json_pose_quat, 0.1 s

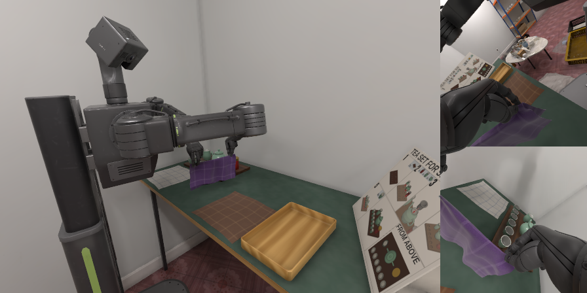R 520 80 173, 0 0 -100, -2 100 0, 0, tips 16 35 103, 21 43 106, 5 38 105, -9 36 47, -18 35 42. L 318 78 172, 0 0 -100, -1 100 0, 0, tips 12 -44 100, 20 -48 106, 2 -46 105, -9 -36 47, -18 -35 43. Base. Camera 10 -736 483, 46 84 -27, 87 -50 -6
{"right": {"position": [0.520, 0.080, 0.173], "rotation": [0.001, -0.009, 1.000, 0.000], "gripper": 0.000, "thumb": [0.016, 0.035, 0.103], "index": [0.021, 0.043, 0.106], "middle": [0.005, 0.038, 0.105], "ring": [-0.009, 0.036, 0.047], "little": [-0.018, 0.035, 0.042]}, "left": {"position": [0.318, 0.078, 0.172], "rotation": [0.001, -0.007, 1.000, 0.000], "gripper": 0.000, "thumb": [0.012, -0.044, 0.100], "index": [0.020, -0.048, 0.106], "middle": [0.002, -0.046, 0.105], "ring": [-0.009, -0.036, 0.047], "little": [-0.018, -0.035, 0.043]}, "base": [0.000, 0.000, 0.000]}

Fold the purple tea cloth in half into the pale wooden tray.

{"right": {"position": [0.520, 0.081, 0.173], "thumb": [0.017, 0.060, 0.090], "index": [0.015, 0.025, 0.098], "middle": [0.003, 0.026, 0.096], "little": [-0.018, 0.034, 0.043]}, "left": {"position": [0.317, 0.078, 0.172], "thumb": [0.016, -0.061, 0.090], "index": [0.017, -0.034, 0.099], "middle": [0.004, -0.035, 0.098], "ring": [-0.009, -0.036, 0.046], "little": [-0.018, -0.034, 0.044]}, "base": [0.017, 0.018, -0.110]}
